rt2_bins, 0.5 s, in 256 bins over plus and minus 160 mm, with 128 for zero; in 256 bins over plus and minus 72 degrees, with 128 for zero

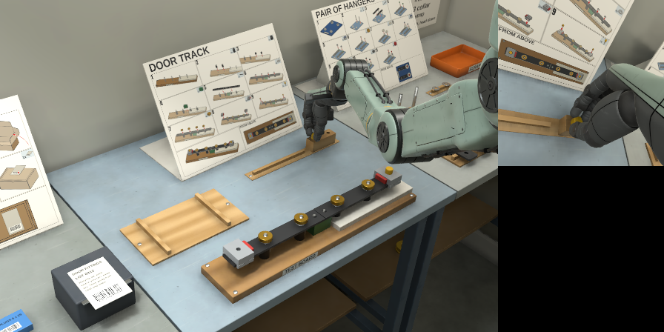R 814 -220 905, 0 0 -100, 98 -22 0, 7, tips 20 43 149, 31 69 150, 8 70 150, -13 48 77. Base. Camera -367 664 1812, 71 -41 -57, -48 -88 4

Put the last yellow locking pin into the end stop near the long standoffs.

0 126 129 153 128 128 128 255 128 130 127 128 126 127 128 126 127 128 128 124 128 128 128
